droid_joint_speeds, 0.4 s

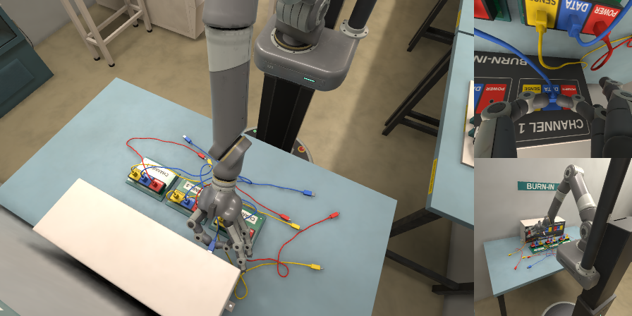R joints 13 44 13 120 1 -28 -86, 687 31 126, 66 13 -74, -9 99 9, 10, tips 0 -18 157, 30 94 177, 0 15 159, -30 95 176. Torso joints 902. Base. Camera 778 136 839, -44 -20 -87, -43 90 1

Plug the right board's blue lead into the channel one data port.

[0.00, 0.00, 0.00, 0.00, 0.00, 0.00, 0.00, 0.88, 0.000, -0.024, 0.008, 0.000, 0.000, 0.000, 0.000, 0.030, 0.011, 0.000, 0.000, 0.000, 0.000, 0.000, 0.000, 0.000]
